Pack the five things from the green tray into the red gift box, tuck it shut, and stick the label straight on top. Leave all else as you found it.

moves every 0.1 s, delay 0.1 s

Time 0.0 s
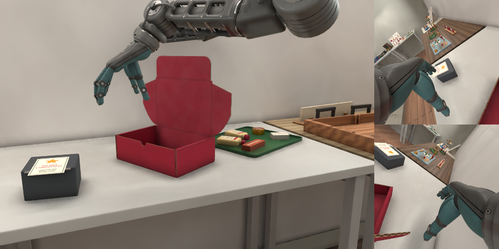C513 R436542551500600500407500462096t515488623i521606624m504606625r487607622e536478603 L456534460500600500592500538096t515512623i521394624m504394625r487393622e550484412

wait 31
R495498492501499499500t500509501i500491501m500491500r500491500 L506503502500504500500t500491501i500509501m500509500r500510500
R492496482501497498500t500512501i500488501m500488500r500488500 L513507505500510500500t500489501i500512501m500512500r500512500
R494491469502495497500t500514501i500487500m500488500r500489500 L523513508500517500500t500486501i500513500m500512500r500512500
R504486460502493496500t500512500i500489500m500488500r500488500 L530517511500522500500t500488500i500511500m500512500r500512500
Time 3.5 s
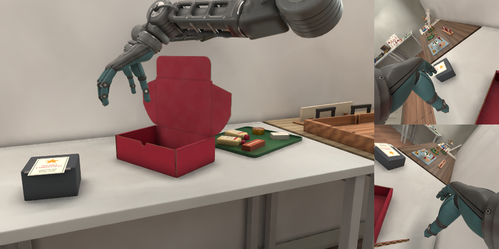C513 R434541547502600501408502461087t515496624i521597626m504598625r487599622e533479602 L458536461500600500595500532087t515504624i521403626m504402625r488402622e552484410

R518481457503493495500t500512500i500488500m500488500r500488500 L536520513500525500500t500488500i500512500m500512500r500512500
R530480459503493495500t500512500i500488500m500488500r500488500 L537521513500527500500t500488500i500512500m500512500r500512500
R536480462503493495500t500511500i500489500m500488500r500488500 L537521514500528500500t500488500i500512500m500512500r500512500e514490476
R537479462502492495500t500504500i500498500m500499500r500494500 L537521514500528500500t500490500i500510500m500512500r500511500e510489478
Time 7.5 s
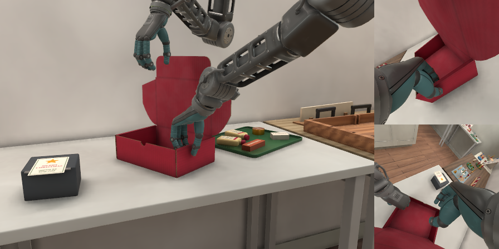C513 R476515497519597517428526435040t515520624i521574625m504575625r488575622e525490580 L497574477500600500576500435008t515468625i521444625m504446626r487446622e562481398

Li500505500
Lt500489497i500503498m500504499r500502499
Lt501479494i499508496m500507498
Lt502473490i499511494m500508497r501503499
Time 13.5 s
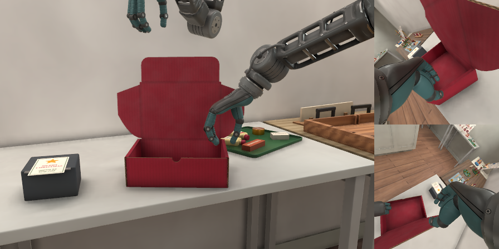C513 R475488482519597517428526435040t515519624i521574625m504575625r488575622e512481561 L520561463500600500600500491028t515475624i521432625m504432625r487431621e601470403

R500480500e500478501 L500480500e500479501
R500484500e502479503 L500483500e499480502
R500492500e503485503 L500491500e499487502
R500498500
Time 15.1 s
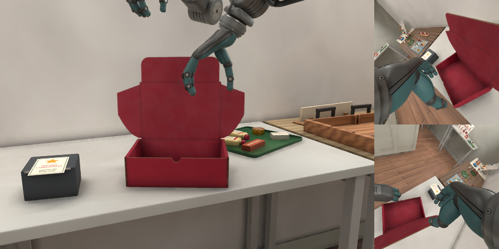C513 R475479482519597517428526435040t515519624i521574625m504575625r488575622e512470562 L510525454512599500599488497076t515498624i521408625m504407626r488407621e593454391

L479449484500497493500
L479451484499497494500
L480454486499498494500
L485464489500498495500
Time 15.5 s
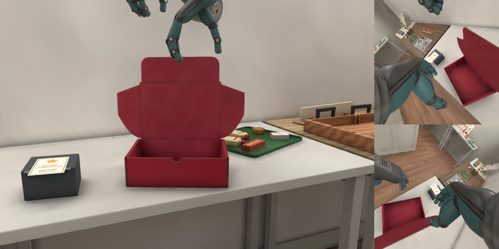C513 R475479481519597517428526435040t515519624i521574625m504575625r488575622e512470562 L501504447521598500598479501076t515499624i521408625m504407626r488407621e584453387

L490476493e484497496
L496489497500499499500e491497497
L498496498
hold
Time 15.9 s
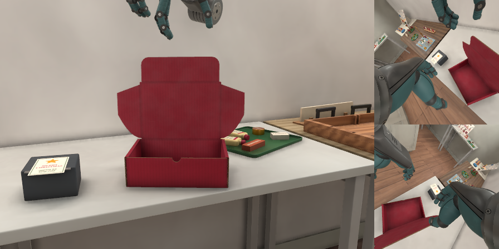C513 R475479482519597517428526435040t515519624i521574625m504575625r488575622e512470562 L497493444525597501597475503076t515498624i521408625m504407626r488407621e578452385

hold
B499500498
B496500492
B492500483
B487500473
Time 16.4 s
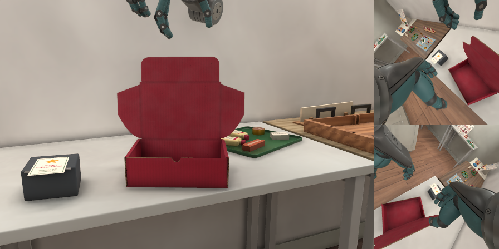C513 R475479482520597517428526436040t515519624i521574625m504575625r488575622e513470563 L497493444525597501597475503076t515498624i521408625m504407626r488407621e577452385

B482500463
B478499455
B473498447
B469497439
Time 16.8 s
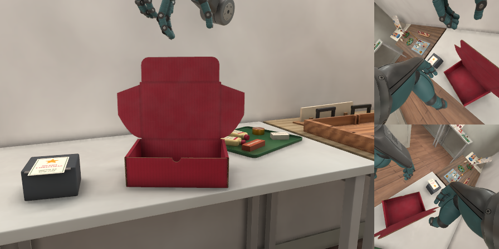C513 R480479494521597515422526443040t515519624i521574625m504575625r488575622e526470570 L498493453525597498596475493076t515498624i521408625m504407626r488407621e572452387

B465495433
B463493427
B460491423
B458488419
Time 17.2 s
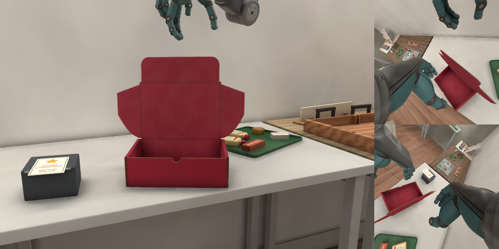C513 R492479516524597511413526459040t515519624i521574625m504575625r488575622e552470582 L503493473524597493594475475076t515498624i521408625m504407626r488407621e563452394

B457484416
B457481414
B457479413
B459477414
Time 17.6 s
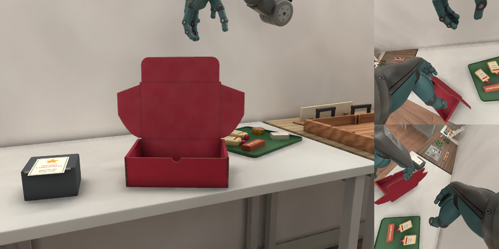C513 R514479544525597505405526481040t515519624i521574625m504575625r488575622e587470594 L514493500522597488585475454076t515498624i521408625m504407626r488407621e553452409

B462474416
L500500500500500500500 B465473419
B468473422
B472473427
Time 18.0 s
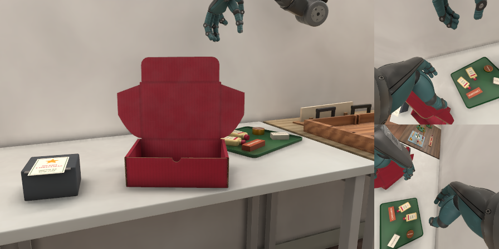C513 R541479571526597499403526504040t515519624i521574625m504575625r488575622e624470602 L530493528519597483571475435076t515498624i521408625m504407626r488407621e547452430

B477474433
B481476440
B484479447
B487482455
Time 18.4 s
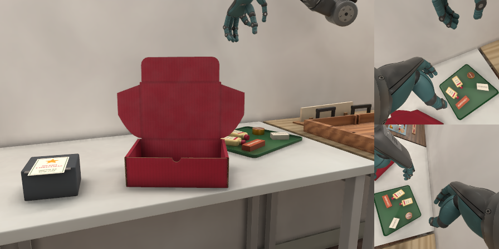C513 R566479590525597494406526523040t515519624i521574625m504575625r488575622e653470605 L547493551515597479557474422076t515498624i521408625m504407626r488407621e544452451

B490485463
B493489472
B496493482
B499496492
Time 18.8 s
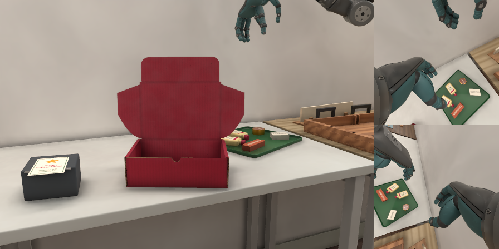C513 R580479600524597491409526533040t515519624i521574625m504575625r488575622e669470604 L557493563512597478548474416076t515498624i521408625m504407626r488407621e543452464

hold
hold
L500500500
hold
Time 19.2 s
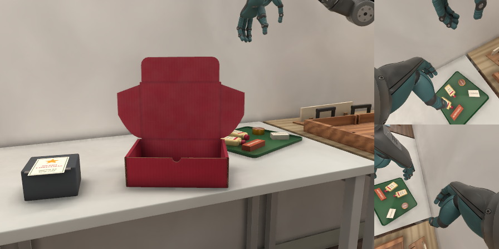C513 R582479601524597490410526534040t515519624i521574625m504575625r488575622e671470605 L558493564512597478547475415076t515498624i521408625m504407626r488407621e543452466

hold
hold
R500502500 L500502500
R500507500e500507500 L500507500e500507500
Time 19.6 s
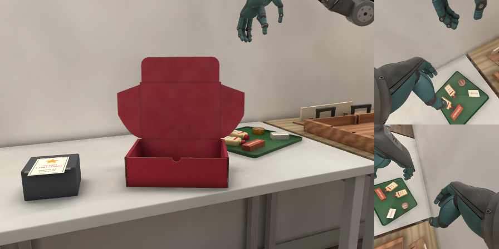C513 R582479601524597491410526534040t515519624i521574625m504575625r488575622e671470605 L558493564512597478547475415076t515498624i521408625m504407626r488407621e543452466

R500515500e500516500 L500515500e500516500
R500521500e499522500 L500520500e500522500
R500519500e499521500 L500519500e500520500
R500512500e499514500 L500513500e499514500
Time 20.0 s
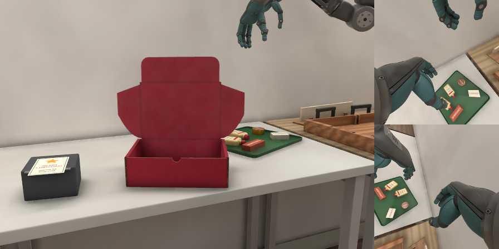C513 R582486601524597491410526534040t515519624i521574625m504575625r488575622e671475605 L558500564512597478547475415076t515498624i521408625m504407626r488407621e543457466

L500505500
hold
hold
hold
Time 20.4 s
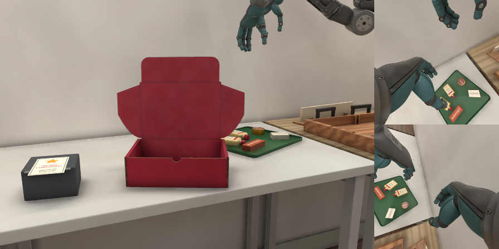C513 R582488601524597491410526534040t515519624i521574625m504575625r488575622e671479605 L558502564512597478547475415076t515498624i521408625m504407626r488407621e543460466

hold
L498504499500496501500
L496510497500490501500
L493517494500484502500
L491521492500478503500
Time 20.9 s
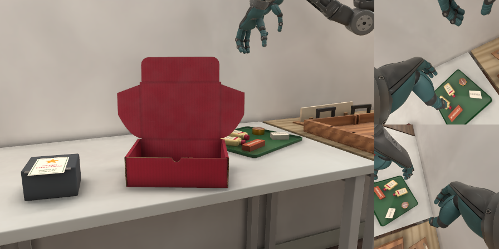C513 R582488601524597491410526534040t515519624i521574625m504575625r488575622e671479605 L557504564513597479555475420076t515498624i521408625m504407626r488407621e544461466

L489525490500475504500
L489527490500473504500
L489527490500473504500
L489527490500473504500
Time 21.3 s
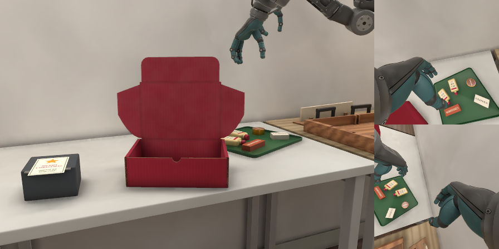C513 R582488601524597491410526534040t515519624i521574625m504575625r488575622e671479605 L553515560515598484581478445076t515498624i521408625m504407626r488407621e551465464

L489527490500473505500
L489527490500473505500e517510504
L489526490500473504500
L488526490500473504500
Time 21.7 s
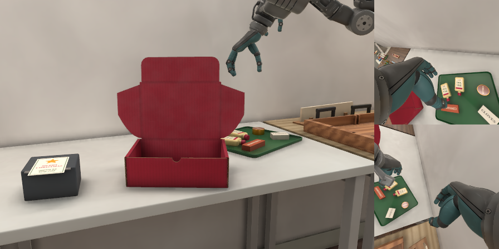C513 R582488601524597491410526534040t515519624i521574625m504575625r488575622e671479605 L548526556514598489597484480076t515498624i521408625m504407626r488407621e559469464

L489527490500473504500
L489527490500473504500
L489527490500473504500
L489527491500473504500
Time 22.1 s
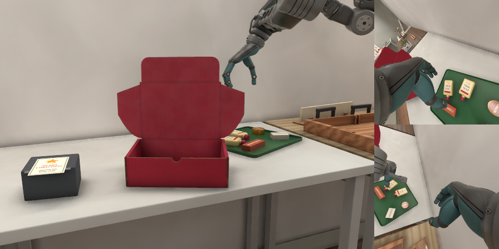C513 R582488601524597491410526534040t515519624i521574625m504575625r488575622e671479605 L544537552512599495598489518076t515498624i521408625m504407626r488407621e566474468

L490527491500473504500e514509517
L489526491500473505500e512508518
L488526490500473505500e513507520
L489526490500473504500e513506522
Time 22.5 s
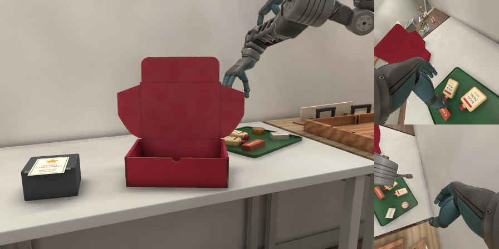C513 R582488601524597491410526534040t515519624i521574625m504575625r488575622e671479605 L539548548507600498584495554076t515498624i521408625m504407626r488407621e573477474

L489527491500473504500e511505524
L489528491500473504500e508505525
L490532492500476503500
L492536494500481503500
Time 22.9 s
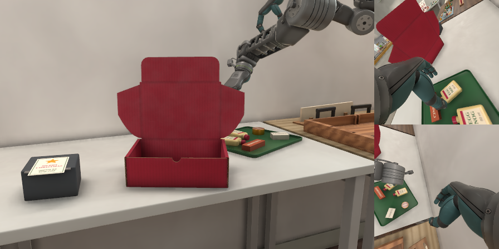C513 R582488601524597491410526534040t515519624i521574625m504575625r488575622e671479605 L534560544502600500557499582076t515498624i521408625m504407626r488407621e577480484

L496531497500489502500
L499523499
L500512499500499500500
hold
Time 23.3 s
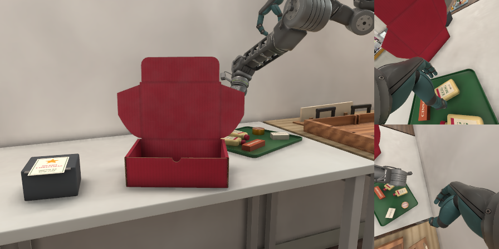C513 R582488601524597491410526534040t515519624i521574625m504575625r488575622e671479605 L533571542500600500545500589076t515498624i521408625m504407626r488407621e578480493

hold
hold
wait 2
L499508499
L499517499
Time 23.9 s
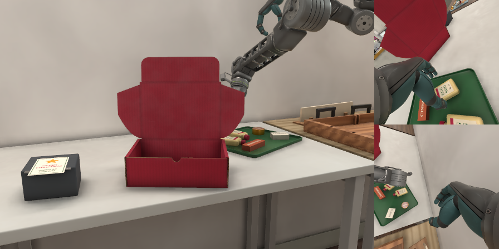C513 R582488601524597491410526534040t515519624i521574625m504575625r488575622e671479605 L533572542500600500545500589076t515498624i521408625m504407626r488407621e578480493

L500523499
R500500501 L501525500
L500522499
L500516500
